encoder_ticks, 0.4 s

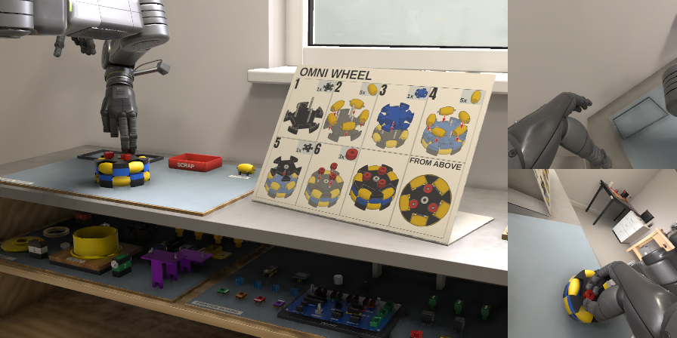R joints 90 4 -106 57 -76 110 14, 482 -79 81, 0 1 -100, -78 -63 0, 14, tips 16 32 124, 23 62 125, 7 61 125, -10 42 56, -22 42 51. L joints 73 25 -39 94 38 -103 37, 589 164 284, 0 0 -100, -100 0 0, 96, tips 15 12 123, 21 -106 124, 4 -106 125, -13 -107 122, -28 -104 102. Torso joints 251. Base. Camera -662 -1024 361, 86 47 -22, 48 -88 -1
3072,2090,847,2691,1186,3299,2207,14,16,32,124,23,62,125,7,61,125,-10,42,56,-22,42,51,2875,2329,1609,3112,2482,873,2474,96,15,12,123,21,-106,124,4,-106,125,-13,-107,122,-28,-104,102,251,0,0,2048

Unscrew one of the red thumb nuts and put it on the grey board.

3148,2111,750,2954,979,3214,1855,0,15,44,121,22,56,123,7,56,123,-11,42,56,-21,41,52,2875,2328,1608,3111,2482,874,2474,96,15,12,123,21,-106,124,4,-106,125,-13,-107,122,-28,-104,102,252,0,0,2048
